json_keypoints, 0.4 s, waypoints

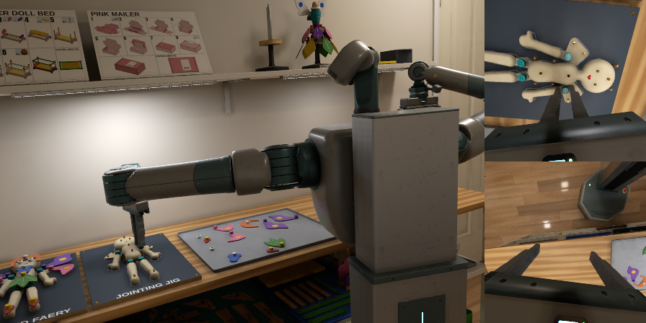R 419 -404 1112, 0 0 -100, 0 100 0, 128. L 534 659 831, 0 0 -100, 88 48 0, 23. Base. Camera -920 519 1356, 97 -18 -18, -19 -98 -8
{"right": {"points": [419.6, -404.1, 1231.6, 419.3, -478.1, 1111.6, 419.3, -330.1, 1111.6]}, "left": {"points": [533.9, 659.1, 951.3, 552.6, 668.8, 831.2, 515.2, 648.5, 831.3]}, "base": [0.0, 0.0, 0.000]}

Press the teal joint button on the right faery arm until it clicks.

{"right": {"points": [419.5, -405.3, 1231.3, 419.3, -479.2, 1111.2, 419.4, -331.2, 1111.4]}, "left": {"points": [533.3, 658.8, 952.6, 552.3, 668.9, 832.7, 515.6, 648.5, 832.6]}, "base": [-0.1, 0.0, -0.001]}
